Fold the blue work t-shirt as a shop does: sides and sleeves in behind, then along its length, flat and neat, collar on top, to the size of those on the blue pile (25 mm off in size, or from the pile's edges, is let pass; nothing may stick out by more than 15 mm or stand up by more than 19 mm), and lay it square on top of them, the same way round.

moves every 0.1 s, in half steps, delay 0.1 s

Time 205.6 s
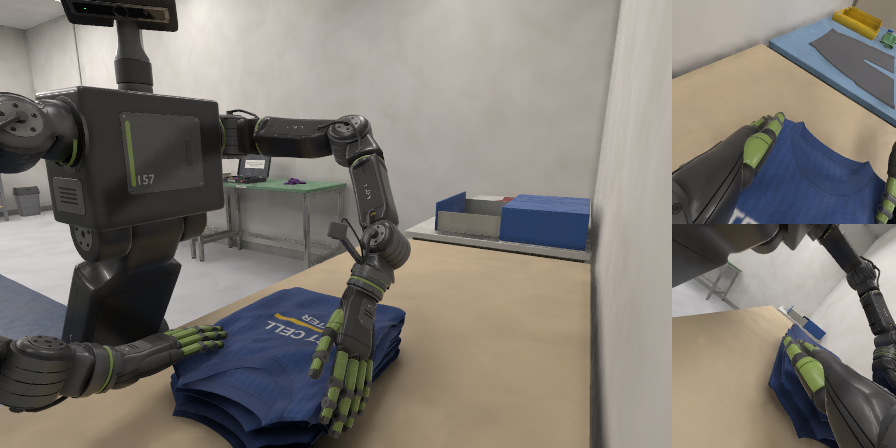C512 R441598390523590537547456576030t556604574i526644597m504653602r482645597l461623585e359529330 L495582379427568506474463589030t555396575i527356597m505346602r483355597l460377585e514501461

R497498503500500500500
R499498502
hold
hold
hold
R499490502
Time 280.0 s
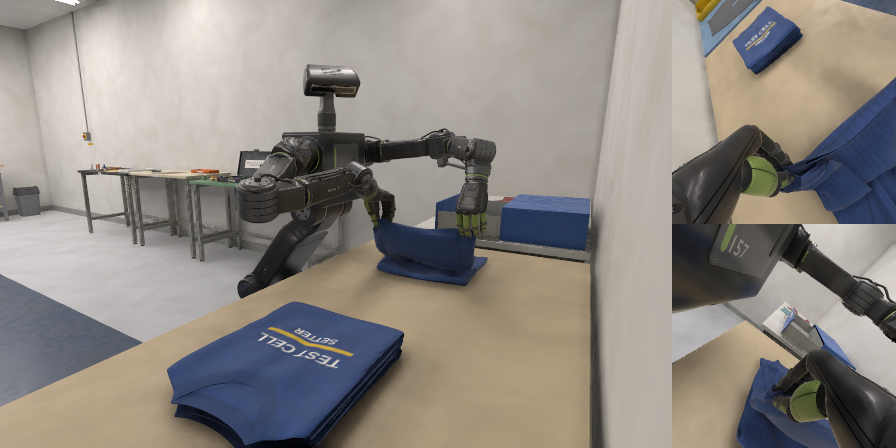C512 R538562546516595526551469581000t514538625i521552626m503553626r488547621l472549609e462533466 L596562513516595526550469581000t514460625i521448626m504449626r487453622l472451609e596504593

R499498502
hold
L499498504
L501498506
hold
hold
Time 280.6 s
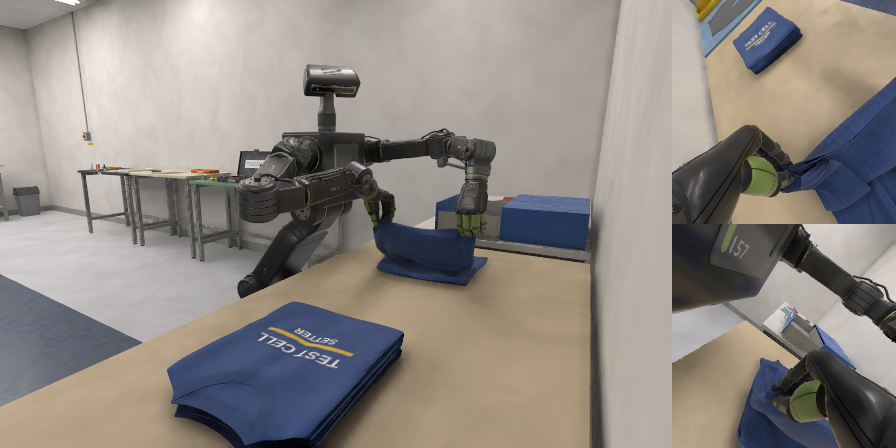C512 R538562546516595526551469581000t514538625i521552626m503553626r488547621l472549609e461533466 L596562513516595526550469581000t514460625i521448626m504449626r487453622l472451609e596504594

hold
hold
B500499500
B500494500
B500485500
B500475500
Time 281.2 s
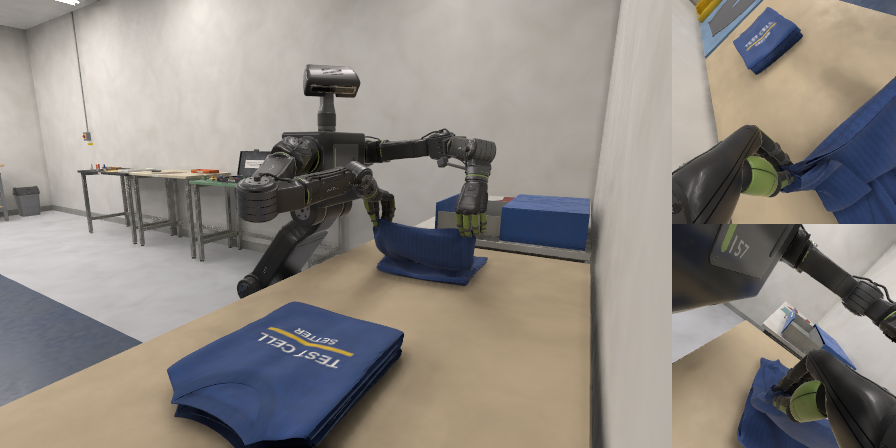C512 R537562545516595526551470581000t514538625i521552626m503553626r488547621l472549609e461533466 L596562513516595526550470581000t514460625i521448626m504449626r487453622l472451609e596504593

B500466500
B500458500
B500452500
B500448500
B500446500
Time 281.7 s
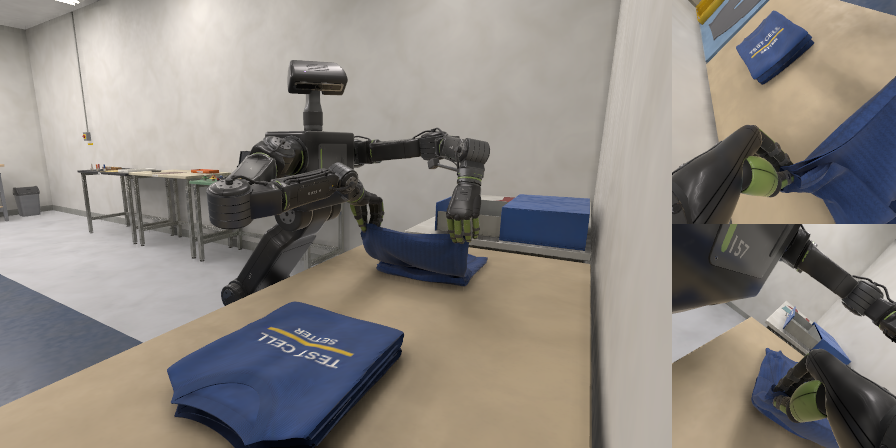C512 R524562523516595526551470581000t514538625i521552626m503553626r488547621l472549609e447533444 L582562491516595526550469581000t514460625i521448626m504449626r487453622l472451609e582504571

B500444499
B500444499
B500447500
B500451500
R501498506 L501496506500500500500 B500456500
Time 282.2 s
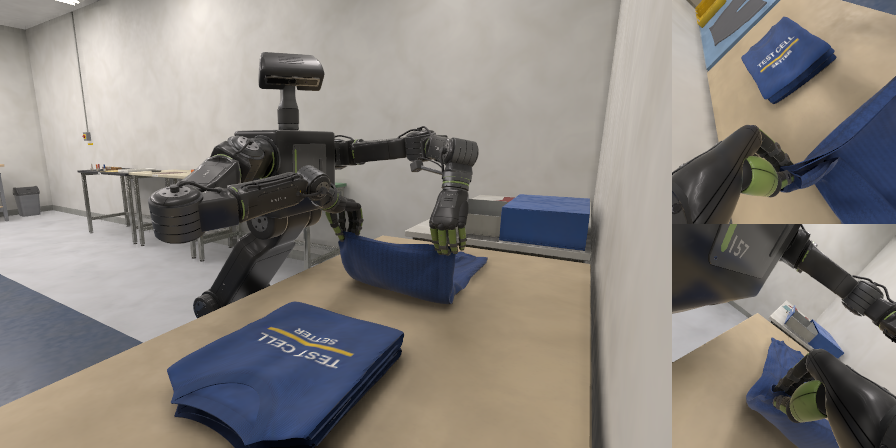C512 R509562500516595526551469581000t514538625i521552626m503553626r488547621l472549609e434533423 L568562467517595526550469581000t514460625i521448626m504449626r487453622l472451609e569504550

B500464500
B500472500
B500481500
B500492500
hold
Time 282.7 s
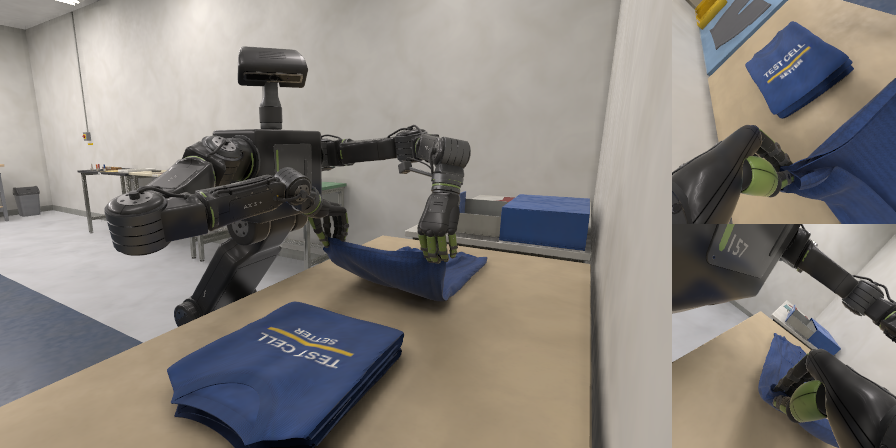C512 R501562486516595526551469581000t514538625i521552626m503553626r488547621l472549609e426533408 L559562454517595526550469581000t514460625i521448626m504449626r487453622l472451609e560504535

hold
hold
hold
hold
hold
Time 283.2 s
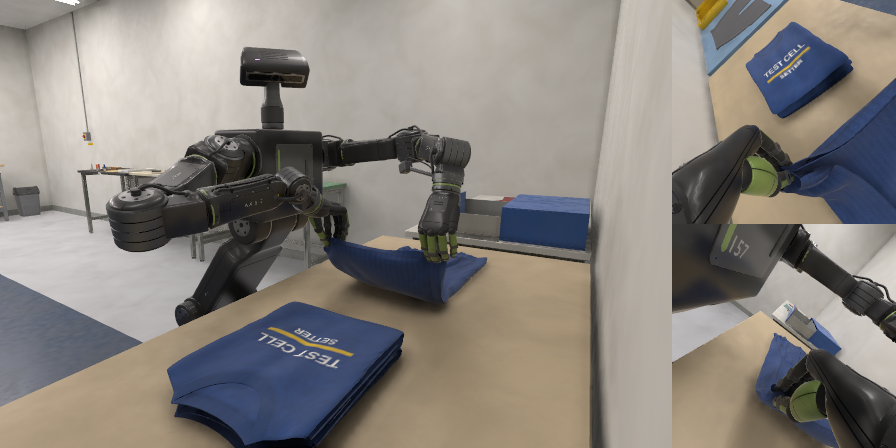C512 R501562486516595526551469581000t514538625i521552626m503553626r488547621l472549609e424533407 L559562454517595526550469581000t514460625i521448626m504449626r487453622l472451609e559504534

hold
L501498506
hold
hold
hold
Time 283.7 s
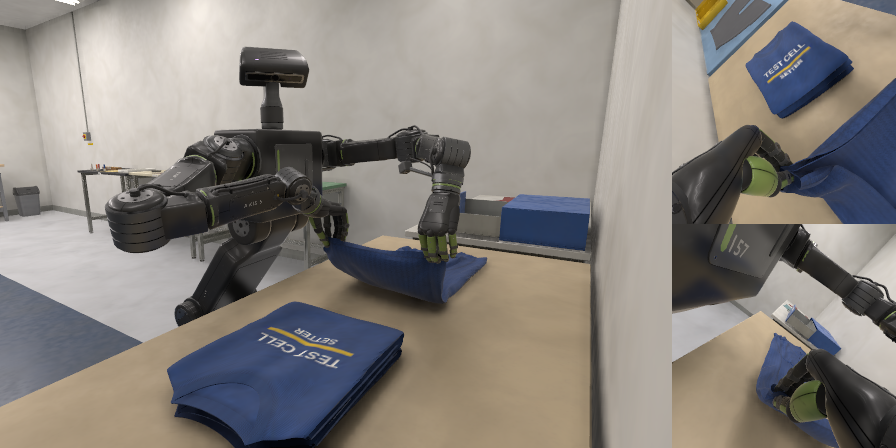C512 R501562487516595526551469581000t514538625i521552626m503553626r488547621l472549609e425533407 L560562454517595526550469581000t514460625i521448626m504449626r487453622l472451609e559504534

hold
hold
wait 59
R498504499 L496502499
R495510495498500500500 L495510495498500500500
R492518494497500503500 L492518492497500503500
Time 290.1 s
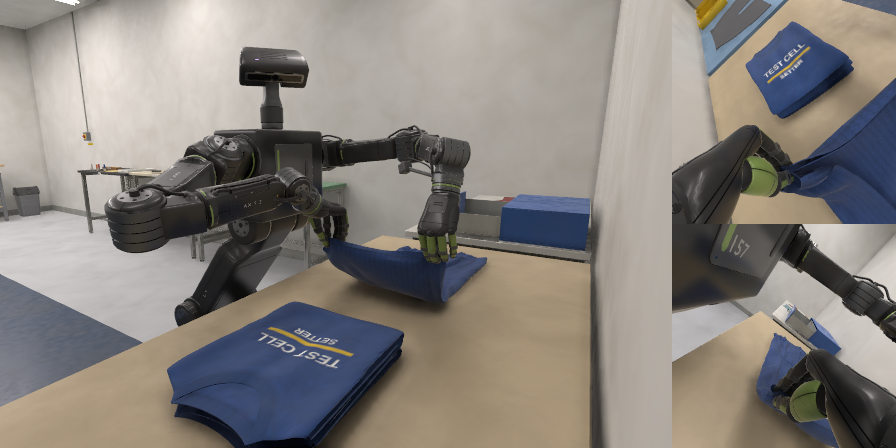C512 R501563486516595526551470581000t515538625i521552626m503553626r488547621l472549609e423533408 L559562454516595526550469581000t514460625i521448626m504449626r487453622l472451609e559505534

R489524490495500503500 L489522490495500503500
R488530486495500503500 L488528486493500504500
R488534484493500504500 L486534485493500504500
R488538484493500504500 L486538485493500504500
R488538484493500504500 L488538484493500504500
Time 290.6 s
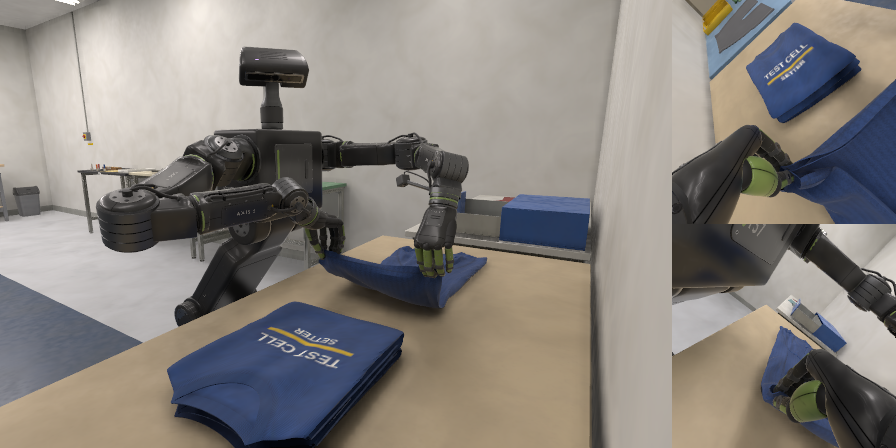C512 R498571482513597521552476582000t515538625i521552626m503553626r488547621l472549609e419533408 L556571449513597521551475582000t514460625i521448626m504449626r487453622l472451609e558511532

R488538484493500504500 L488538486493500504500
R488538486493500504500 L488538486491500504500
R489538488491500504500 L488538486491500504500
R491540488491500504500 L489538488491500504500
R489540488491500506500 L489538488491500504500
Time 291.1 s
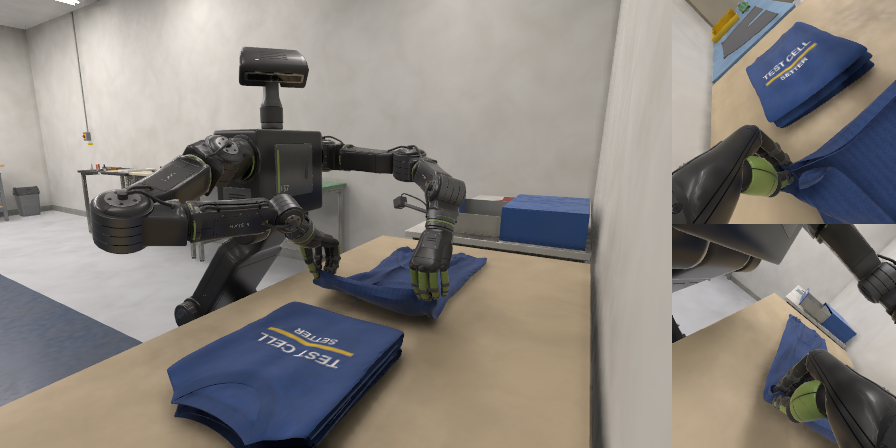C512 R495581477509598515552482583000t515538625i521552626m503553626r488547621l472549609e417534409 L553581445509598515552483584000t514460625i521448626m504449626r487453622l472451609e557518530

R491538488491500504500 L491538490491500506500
R492534492491500504500 L492534492491500506500
R492530494493500504500 L494530493493500504500
R495522495495500503500 L495522495494500501500
R498514499 L495514497496500501500
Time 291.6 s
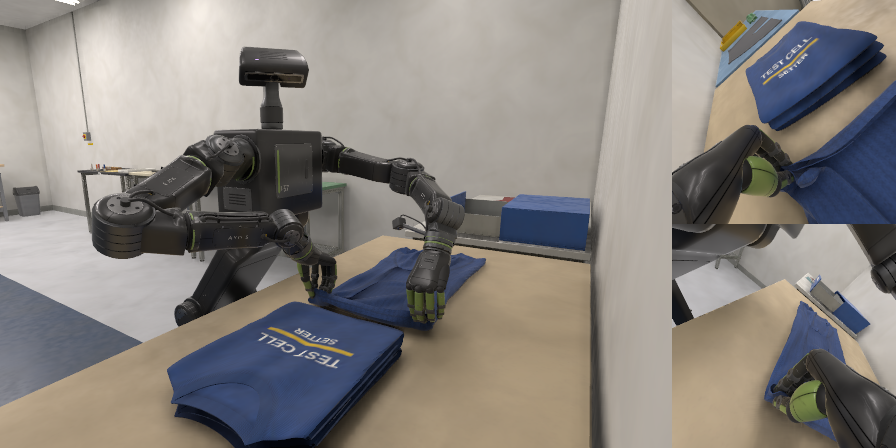C512 R493593473504600507553492584000t515538625i521552626m503553626r488547621l472549609e416536410 L551592441504600507553492585000t514460625i521447626m504449626r487453622l472451609e555527530

R498506500498500500500 L498506500
L499500502
hold
hold
hold
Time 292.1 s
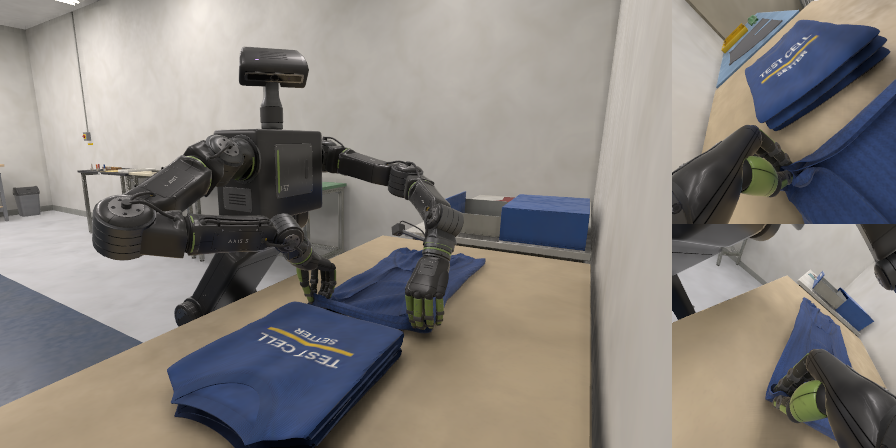C512 R492594473504600506553493584000t515538625i521552626m503553626r488547621l472549609e416536410 L550594441504600506553493585000t514460625i521447626m504449626r487453622l472451609e554528529

hold
R501498504
R503498505
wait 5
Rt505535484i498479491m502490495r500501500 Lt505467484i499518492l500499500
Rt503523490i499489495m501497497r499507501l499506501 Lt503479490i499509496m500503497r499493501l498494501
Rt501500498i500508500m501510499r499516501l499514501 Lt502501498i501491501m500490499r499485501l499484501
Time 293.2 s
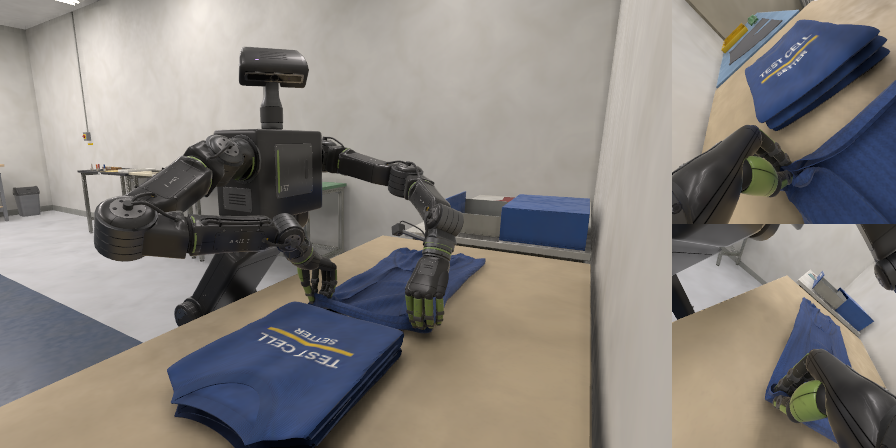C512 R493594473504600506553493584000t515538625i521552626m504553626r488547621l472549609e417537410 L550594441504600506553493585000t513460625i519447626m504449626r487453622l472451609e554528530

Rt500486499i500517499m500516499r500518501l500521500 Lt502516500i502484501m500482500r500478500l500478500
Rt500483500i500517499m501515499r501517500 Lt501519500i501485500m500484499r500483500l501484499
Rt500484501i500513499m500510500l501509499 Li500489499m500489500r501490499l501492499
Rt500494500i500505500m500503500r500505499l501504499 Lt500506500i500496499m500496500l501497500
Rt500499500i500501500 Lt500501500l501498500
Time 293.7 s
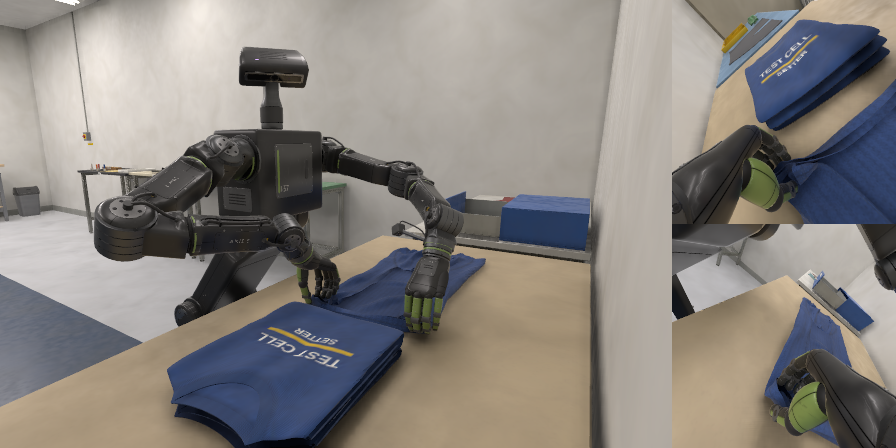C512 R493594473504600506553493584033t515523624i521571625m504571625r488570622l472571610e417537410 L550594441504600506553493585032t515477624i521430626m504430625r487430622l472429609e554528530

Ri500499500
Lt500499500
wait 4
R499496502 L500494502
R501486504 L499484504
R503472505 L500472506
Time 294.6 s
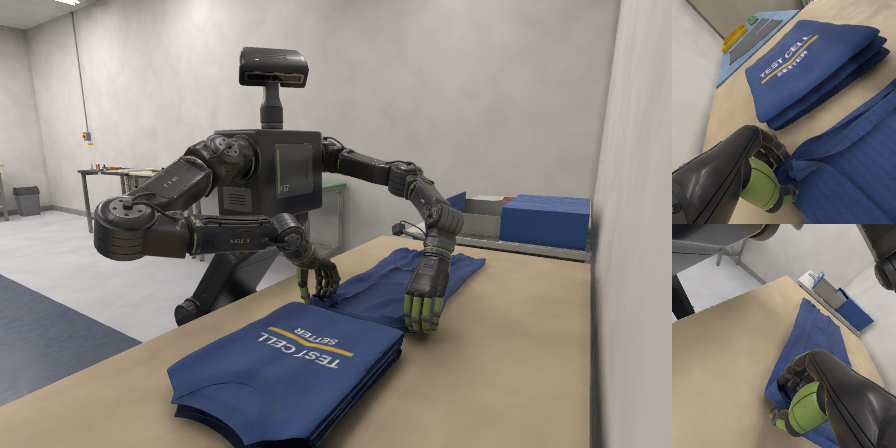C512 R493593473504600506553493584033t515523624i521571625m504570625r487571621l472573609e417536410 L550593441504600506553493585032t515477624i521430626m504429625r487429621l472427609e555528530

R505458503 L502456510498498500500
R509446496500504500500 L505444513499496502500
R513438486500510500500 L509438520499492502500
R517438477500514500500 L513438526498488500500
R520444472501520498500 L515444527498484500500
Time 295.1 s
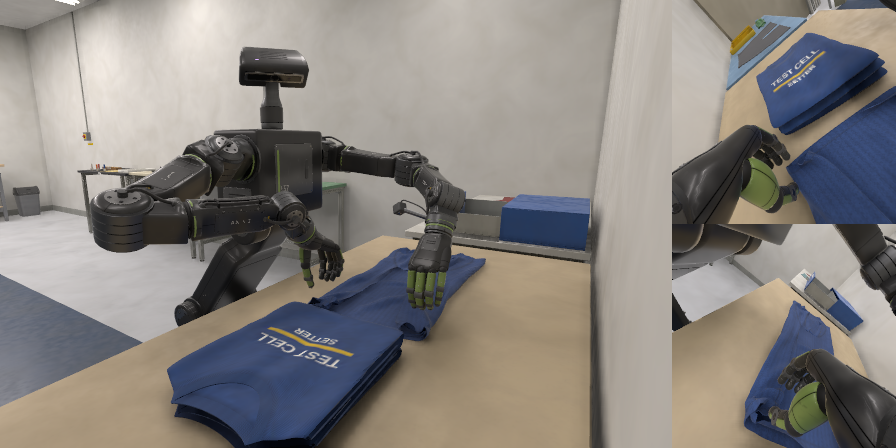C512 R496579470504600506559493581033t515523624i521571625m504570625r487571621l472573609e417531408 L552578444503600504548495588032t515477624i521430626m504429625r487429621l472427609e561519537

R521450470501524498500 L514450530498482500500
R524452463501526498500 L514452532498480500500
R525454459503526495500 L515452533498480500500
R526458454503528495500 L515456537497480503500
R529462452501528498500 L516460539498480500500
